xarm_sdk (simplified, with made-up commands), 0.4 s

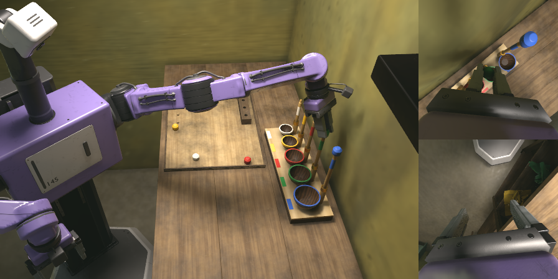R 355 -161 182, 0 0 -100, 0 100 0, 94. L 560 642 266, 41 2 -91, 4 -100 0, 25. Base. Camera 930 -194 1058, -52 49 -70, 68 73 0
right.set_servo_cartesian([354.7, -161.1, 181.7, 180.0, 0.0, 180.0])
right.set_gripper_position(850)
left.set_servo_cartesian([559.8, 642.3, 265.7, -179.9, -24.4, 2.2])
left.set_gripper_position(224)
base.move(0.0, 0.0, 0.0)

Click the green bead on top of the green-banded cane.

left.set_servo_cartesian([559.9, 642.5, 265.9, -180.0, -24.3, 2.2])
left.set_gripper_position(414)
